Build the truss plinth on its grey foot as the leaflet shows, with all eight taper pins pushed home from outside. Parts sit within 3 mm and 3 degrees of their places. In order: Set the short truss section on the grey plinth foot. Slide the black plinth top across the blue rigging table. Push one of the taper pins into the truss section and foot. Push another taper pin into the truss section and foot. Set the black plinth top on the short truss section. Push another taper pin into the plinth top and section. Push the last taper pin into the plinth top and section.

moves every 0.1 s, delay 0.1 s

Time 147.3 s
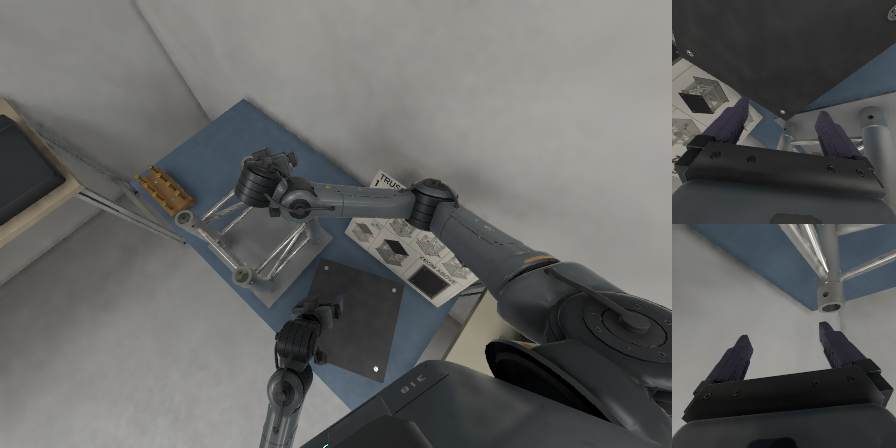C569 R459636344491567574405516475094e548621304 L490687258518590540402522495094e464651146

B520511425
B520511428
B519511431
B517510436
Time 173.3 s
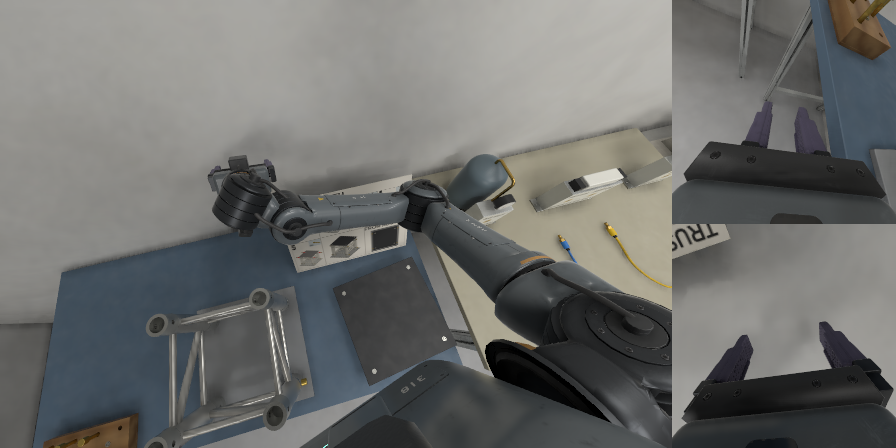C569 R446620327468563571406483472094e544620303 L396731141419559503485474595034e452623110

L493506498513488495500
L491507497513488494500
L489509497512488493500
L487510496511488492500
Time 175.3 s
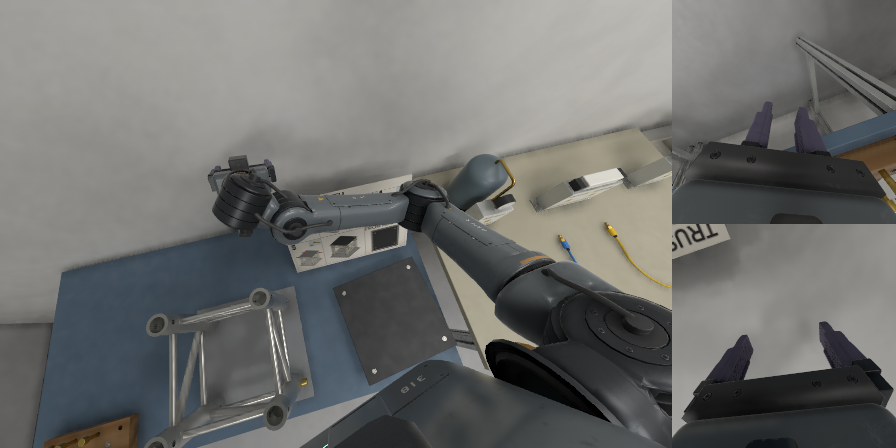C569 R446620327468563571406483472094e544620303 L351731131484595526405478523034e414610117

L490460517513502488500
L494459521514502489500
L497460525515503489500
L500461527516503490500
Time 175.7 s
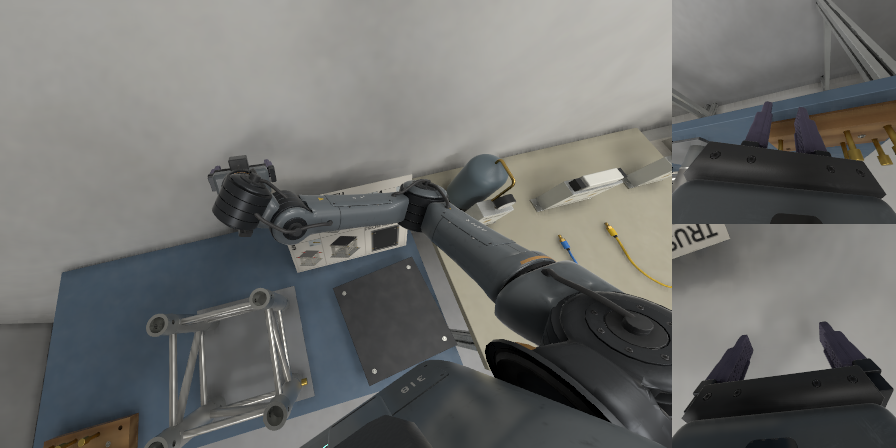C569 R446620327468563571406483472094e544620303 L346713139502589546403491521034e403602123

L503464529517503492500
L507470528516504492500
L508476527515503494500
L506482525513502496500
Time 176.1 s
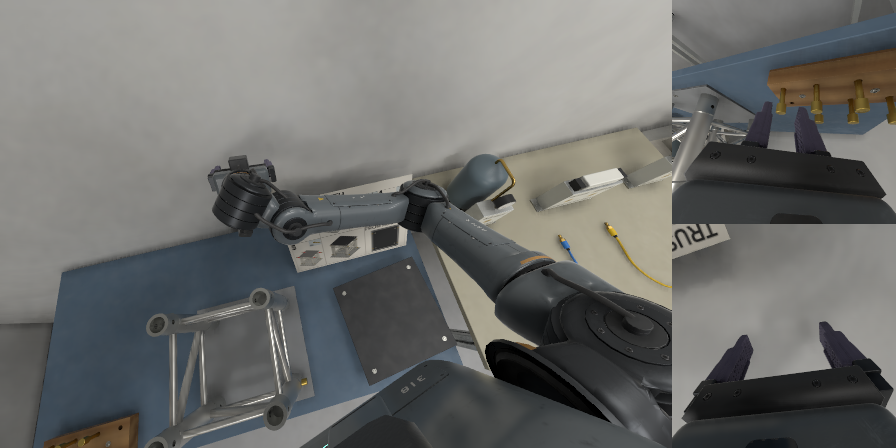C569 R446620327468563571406483472094e544620303 L347697151516574565403499524034e396598128

L507494520510502497500
L506504516507502498500
L503515509
L501522502
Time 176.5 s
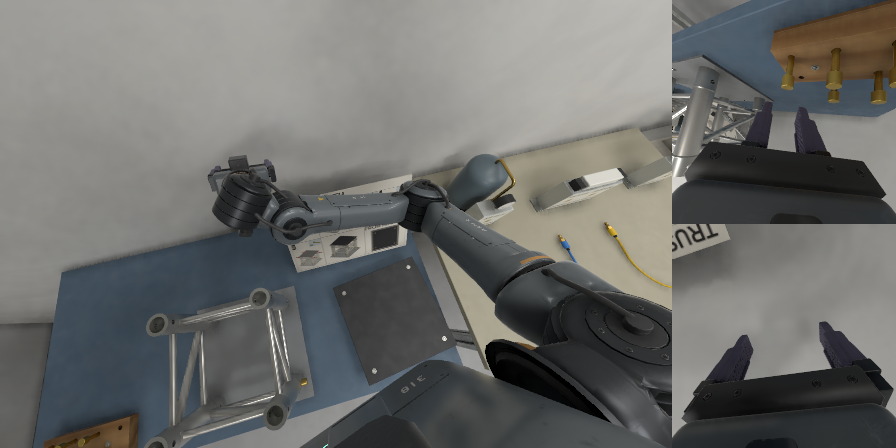C569 R446620327468563571406484472094e544620303 L349694160521562575404500527034e395598130

L500519500
L500513500
L500508500
L500505499
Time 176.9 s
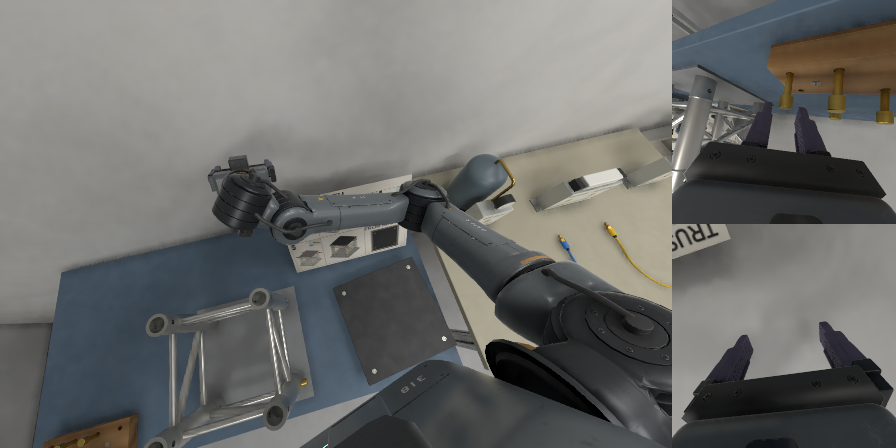C569 R446620327468563571406484472094e544620303 L349701161522562576404500527034e395603133

hold
hold
hold
L500501500500500500477
hold
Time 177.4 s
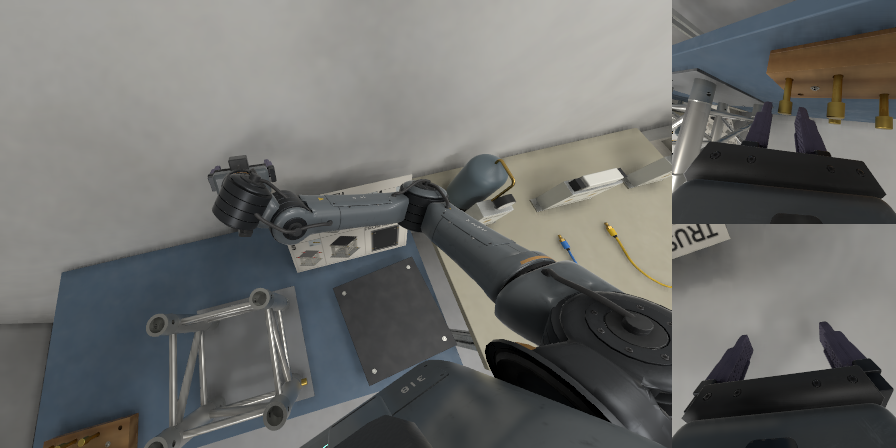C569 R446620327468563571406483472094e544620303 L350703161521562576404500527034e395604134

hold
hold
hold
hold
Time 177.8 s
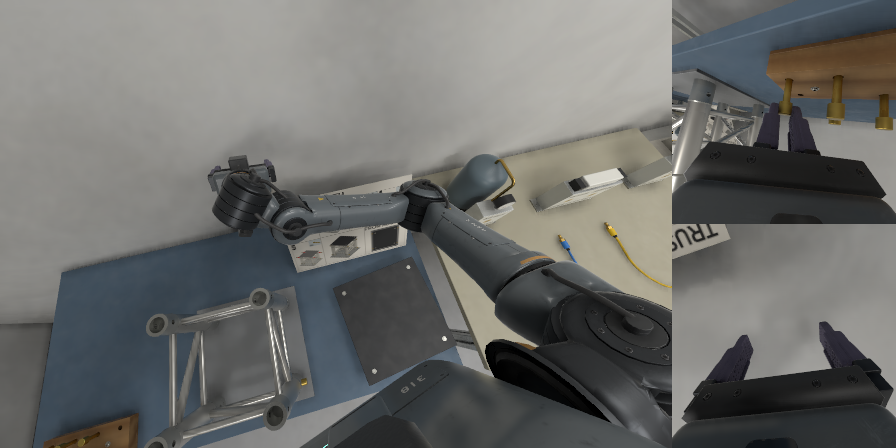C569 R446620327468563571406483472094e544620303 L349703161521562576404500527017e395605134

L500495500
L500486500500500500493
L499478500500499499504
L500472500499499498500
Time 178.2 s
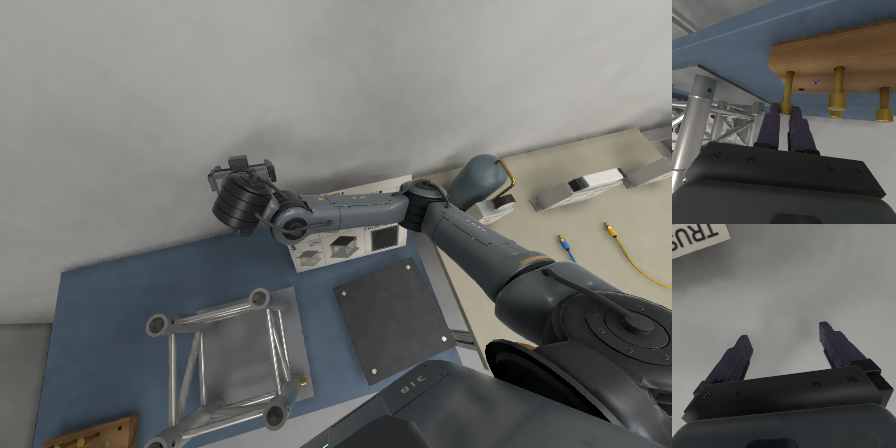C569 R446620327468563571406483472094e544620303 L349699161521562576404500527017e395602132

L502474501497499494500
L503483502494497489500
L503490503492495487500
L504494502492494485500
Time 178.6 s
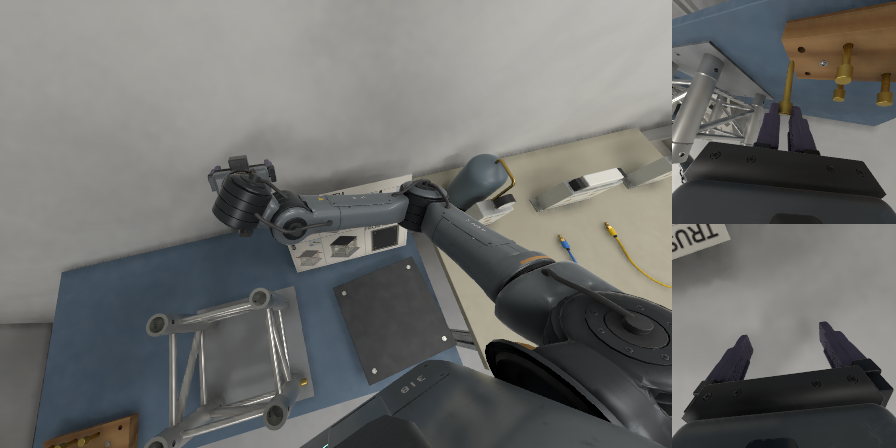C569 R446620327468563571406483472094e544620303 L350690161525565572403513522017e395596129

L504496502492493485500
L504497502492493485500
L504498503492494485500
L503497503492493485500
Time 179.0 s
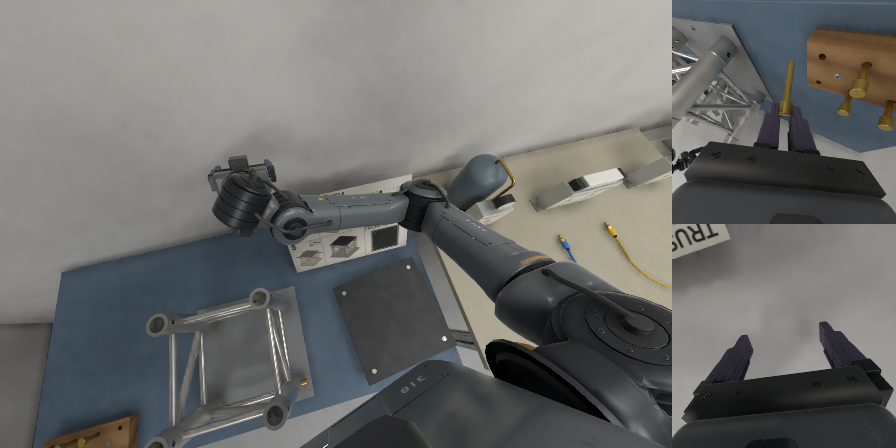C569 R446620327468563571406484472094e544620303 L352688162533566567408537509017e391593132

L503497504492492485500
L504499504493492485500
L504499504493492485500
L504499504493492485500
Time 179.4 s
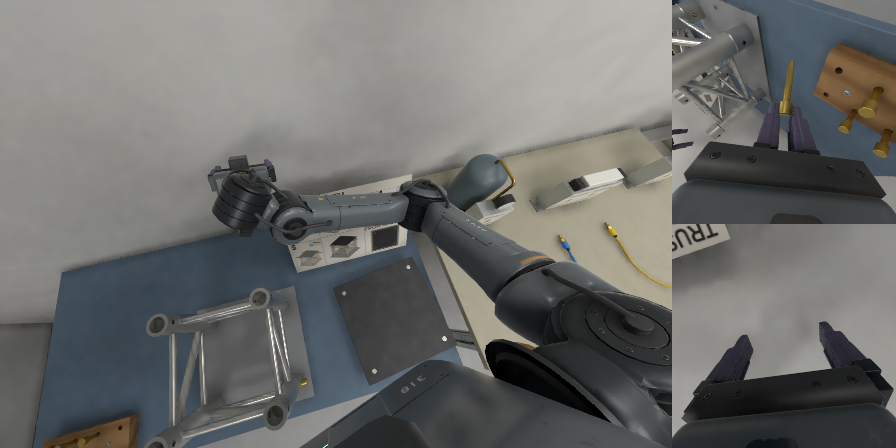C569 R446620327468563571406484472094e544620303 L354687164541565564419558493017e388590136

L504500505493492486500
L504502505493491486500
L504503505493490486500
L505503506493490486500
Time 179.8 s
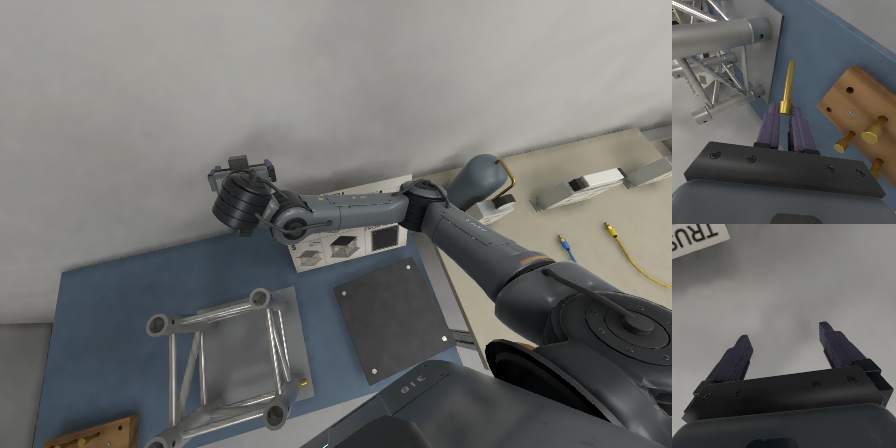C569 R446620327468563571406484472094e544620303 L356688166547562562436573475017e387588138

L505504506492490486500
L506505506492489487500
L507507506492489488500
L509509506492489487500
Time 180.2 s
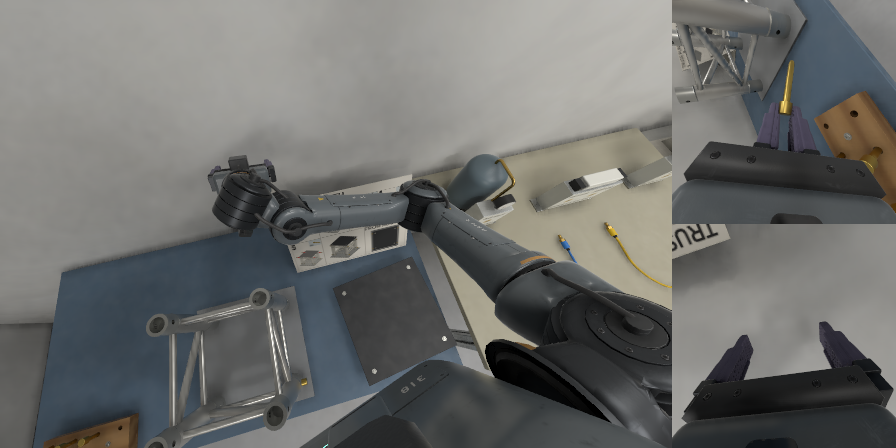C569 R446620327468563571406483472094e544620303 L358690169549560563458580457017e386590140

L510511507492489487500
L511513507491489488500
L513515507491489489500
L515517507490489490500
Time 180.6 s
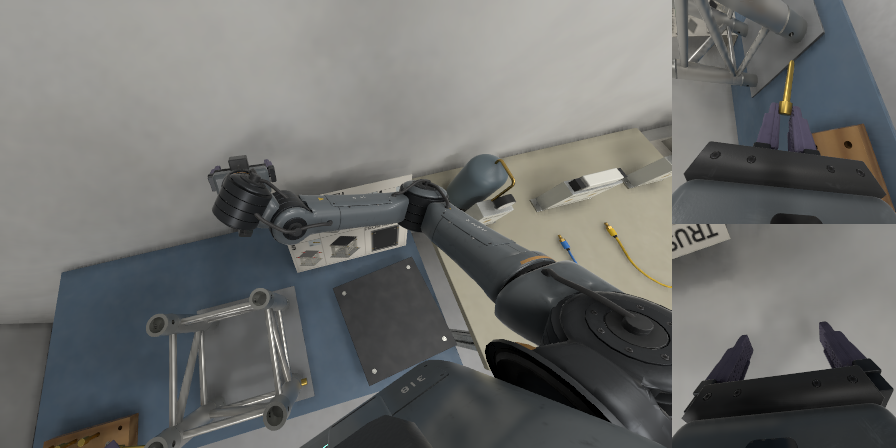C569 R446620327468563571406484472094e544620303 L363695172550559564482579441017e387595141

L517519507489489490500
L518520507489490490500
L519521507488491491500
L520521507487491491500
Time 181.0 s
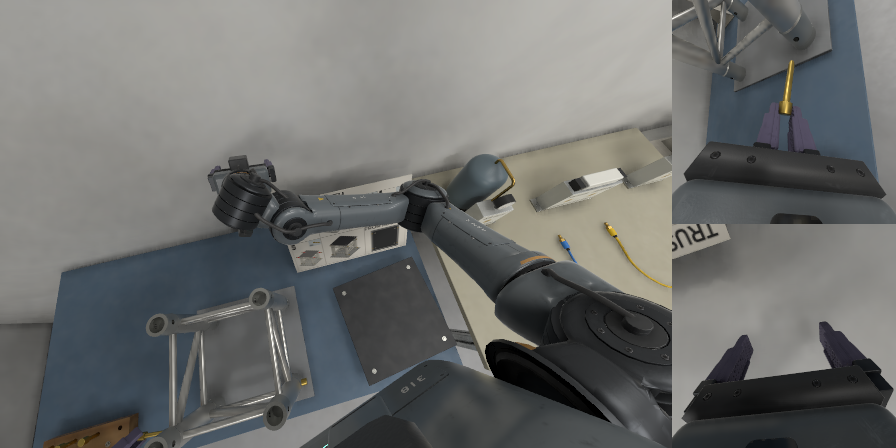C569 R446620327468563571406484472094e544620303 L370704175549562561504569427017e391603140

L519519505488492492500
L516516504490494494500
L513512504492496496500
L510508504495498497500
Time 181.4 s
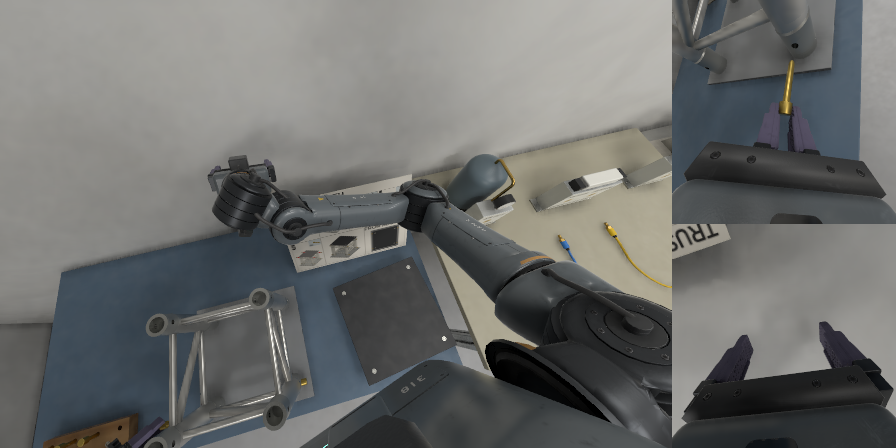C569 R446620327468563571406484472094e544620303 L378712177549567556519554418017e396610137

L506505502
L504503502499500499500
hold
L501500501
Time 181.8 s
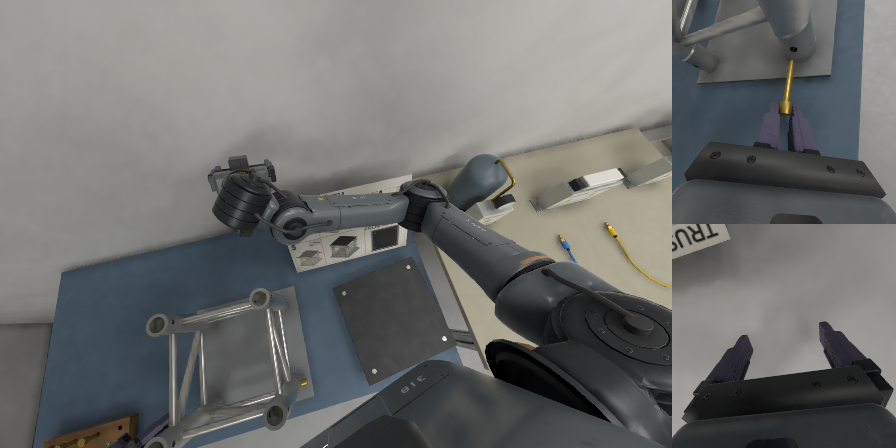C569 R446620327468563571406483472094e544620303 L381714178550568554522550416017e398612136

hold
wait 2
L505500501
L510500502
L511500502
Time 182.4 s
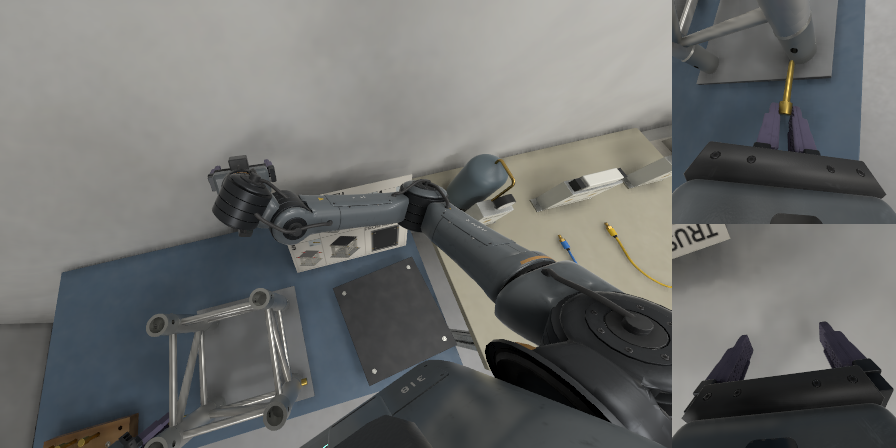C569 R446620327468563571406483472094e544620303 L382714179550568554521550416017e399612135

L509499502
L508499503
L507500502
L505500501
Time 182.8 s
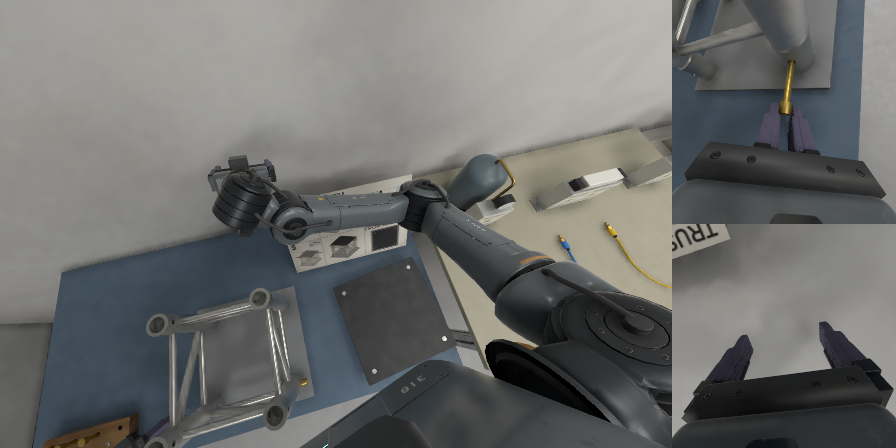C569 R446620327468563571406483472094e544620303 L386714180550568553521550416017e402612131

L503499501
hold
hold
hold
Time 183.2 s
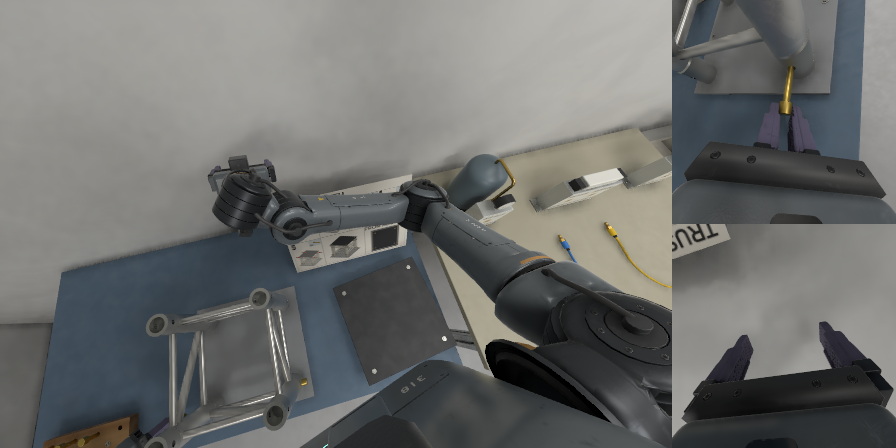C569 R446620327468563571406483472094e544620303 L388714180550568554522550416017e403612129

L508500502
L517500504
L522501505
L522500505
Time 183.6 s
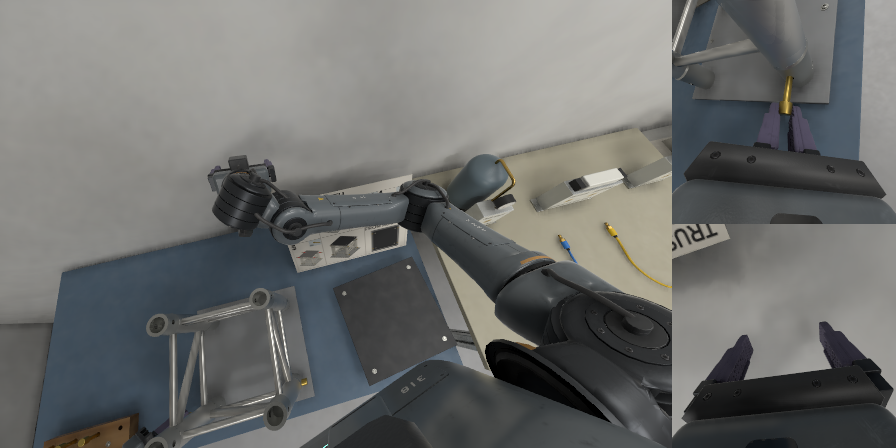C569 R446620327468563571406483472094e544620303 L393714181550568553521550416017e405612127

L517500505
L513500504
L509500502
L506500501
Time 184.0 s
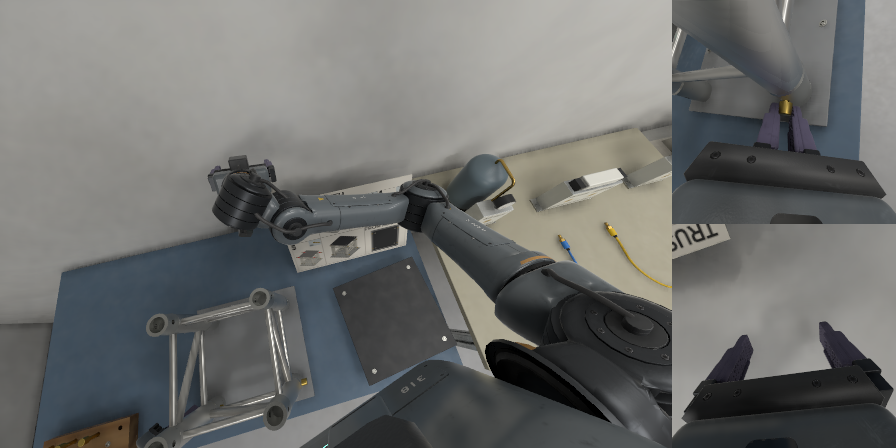C569 R446620327468563571406483472094e544620303 L400714183550568554522550416017e411612122

L504500501500500500500
hold
hold
L502500500500500499517
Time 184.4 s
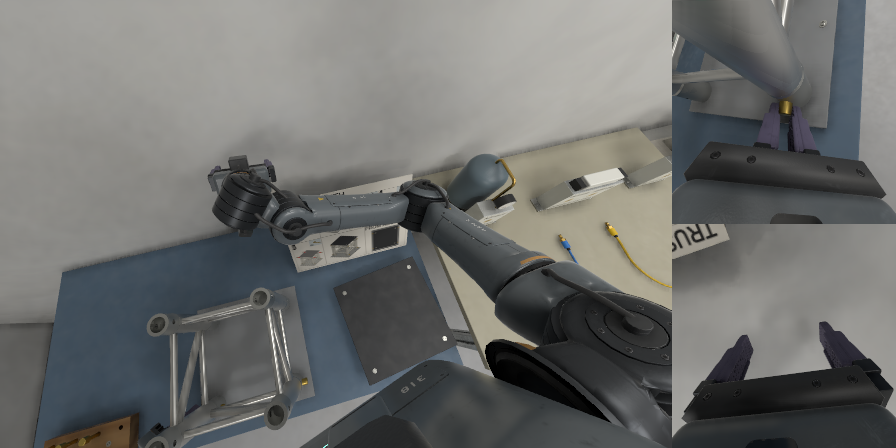C569 R446620327468563571406483472094e544620303 L400714183549568554521550416017e412612121

L501501500
L500501500
L500500500
hold
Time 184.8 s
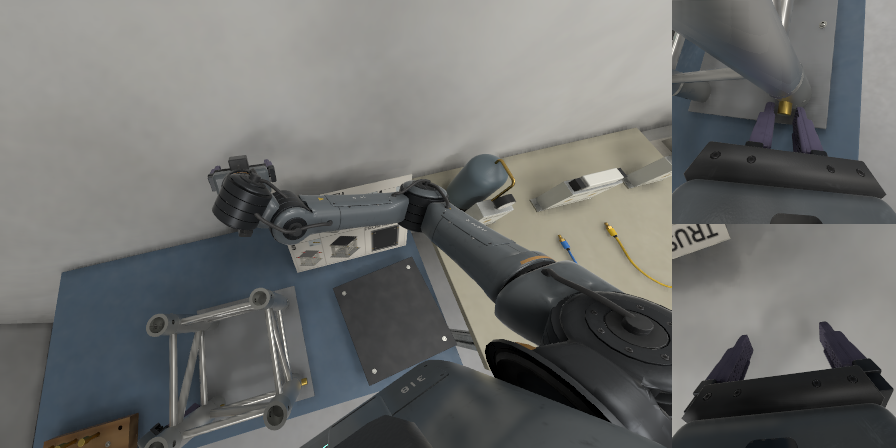C569 R446620327468563571406483472094e544620303 L400714183550568554522550416034e411612121

L498499499
L492497496
L485493492
L476487486
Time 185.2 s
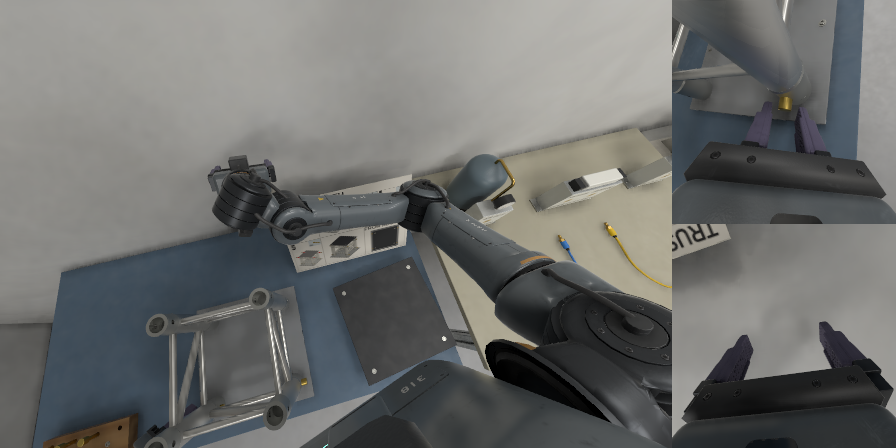C569 R446620327468563571406484472094e544620303 L398713182550568554522550416034e410612122

L470482479500501501500
L466477475501501502500
L465474474503501503500e482475503
L464473475505501505500e484474503
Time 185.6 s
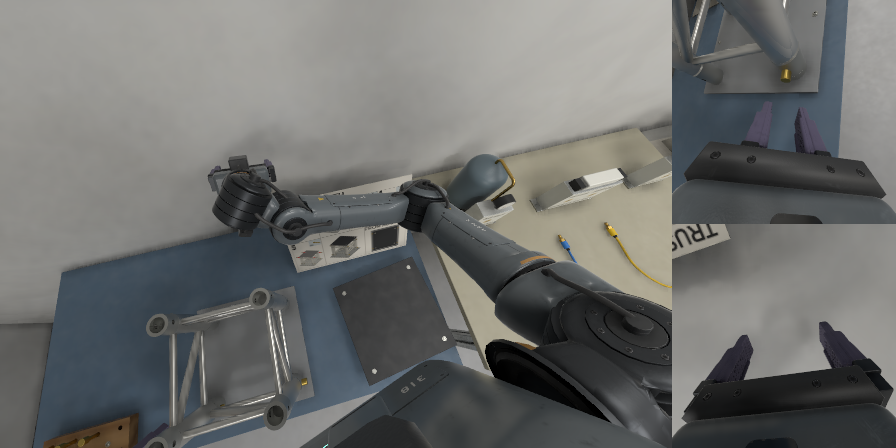C569 R446620327468563571406483472094e544620303 L384704172549568554520552417034e404605123

L462472477507502508500
L461472479508504511500
L460473482509505512500
L461475484509506513500
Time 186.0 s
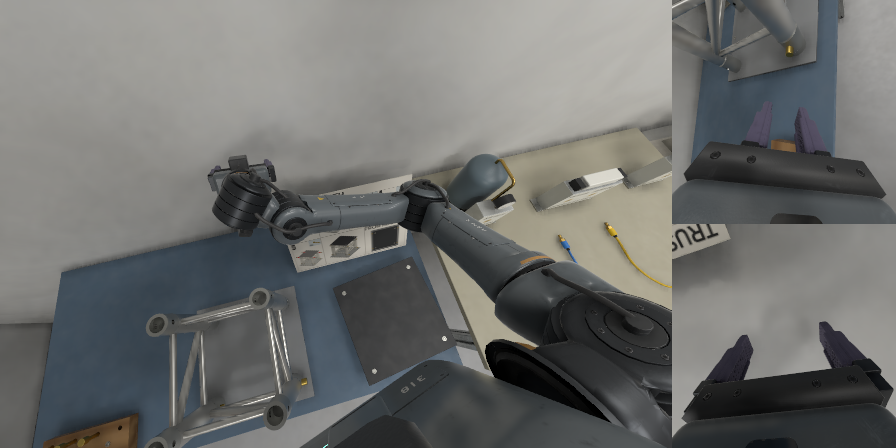C569 R446620327468563571406483472094e544620303 L367692162542568560508563422034e397594125

L462476487508507515500
L467480490507507515500
L470484492506507515500
L473488494506507515500
